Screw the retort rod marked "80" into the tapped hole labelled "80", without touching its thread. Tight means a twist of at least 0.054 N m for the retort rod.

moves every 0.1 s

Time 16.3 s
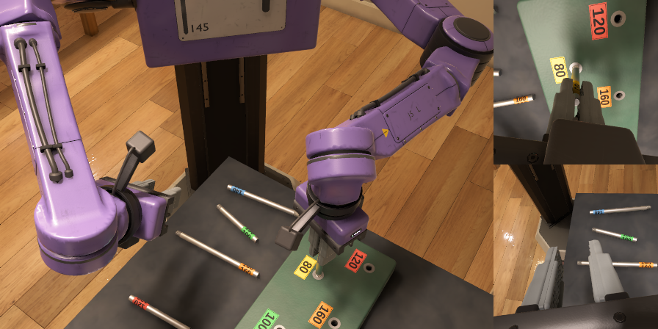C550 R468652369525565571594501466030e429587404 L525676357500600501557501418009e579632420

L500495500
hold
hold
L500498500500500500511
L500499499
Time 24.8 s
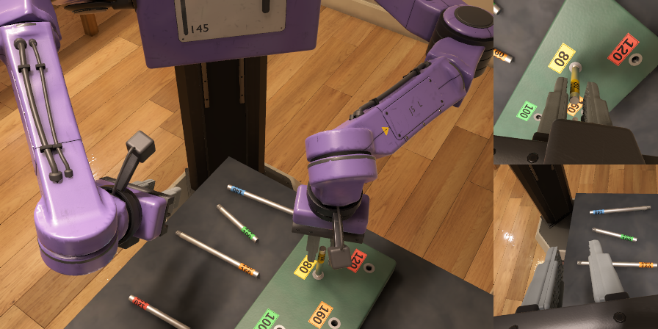C550 R468652369525565571594501466030e429587404 L525676357500600500599500489020e580626420

L500500500500437500500
L500500500500437500500
L501500500500437500500e500483501
L500499500501436500500
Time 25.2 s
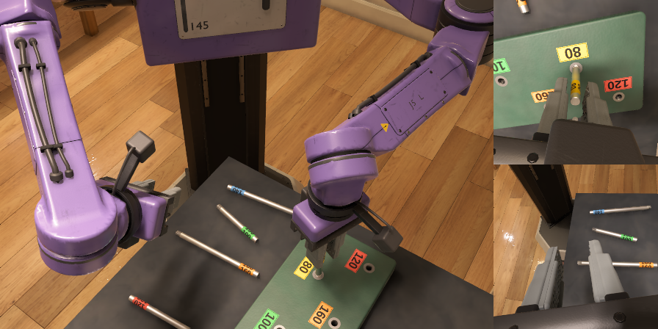C550 R468653369525565571594502466030e429586404 L525676357500600500578500563020e580620421

L500499500501436500500e497487500
L500499500501436499500
L500500500500437499500
L500500500500437499500e496484501
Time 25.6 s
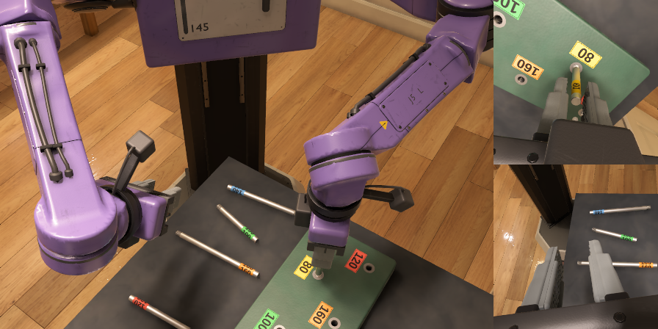C550 R468652369525565571594501466030e429587404 L525676357500600501511499599020e579615421

L500499501500437500500
L500499501500437500500e496486501
L500499500500437500500
L500500500500436500500
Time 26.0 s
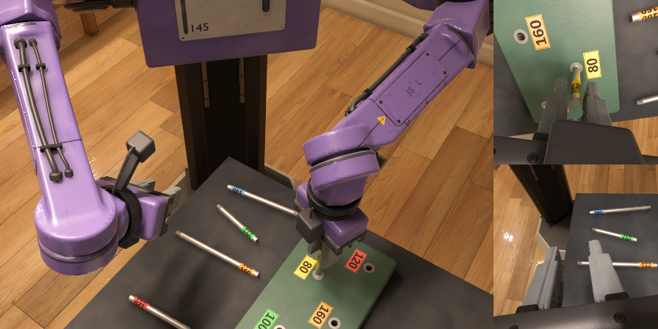C550 R468652369525565571594501466030e429587404 L525676357500600500438499578020e578609421

L500500500500436500500e492483501
L500500500500436500500
L500499500501437500500e491484502
L501499500501437500500
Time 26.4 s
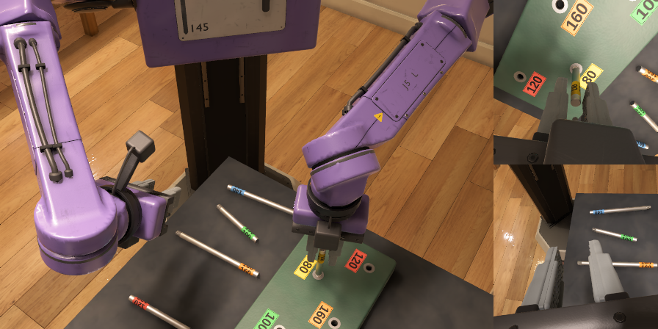C550 R468652369525565571594501466030e429587404 L525676357500600500401499511020e575602422

L500499500500437500500e489484502
L500500500500437499500
L500500500500437499500e487484503
L500499500500436500500
